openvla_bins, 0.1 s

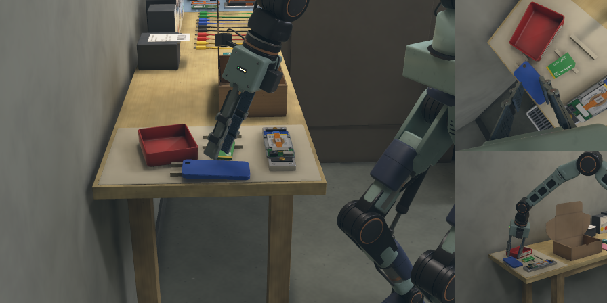R -12 -15 1080, -37 85 37, 42 -21 89, 42. Camera 524, -1 -90 -44

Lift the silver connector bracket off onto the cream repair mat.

131 126 129 114 158 137 77
